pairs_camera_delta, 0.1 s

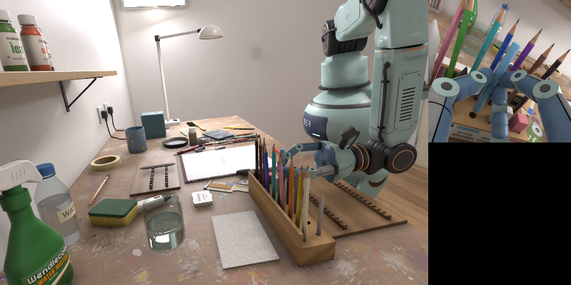R 156 55 527, -99 12 -9, -12 -28 95, 5, tips 0 -16 149, 7 3 146, -7 4 146. Base. Camera 328, -7 -95 -30

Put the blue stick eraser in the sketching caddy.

position x=+2 y=+6 z=+2 rotation rx=-0.9 ry=+0.3 rz=-0.6 grip=-5 thumb thumb_x=+0 thumb_y=+9 thumb_z=-4 index index_x=-6 index_y=-8 index_z=-5 middle middle_x=+7 middle_y=-7 middle_z=-5 | base forward=+0 left=+0 turn_left=+0.0
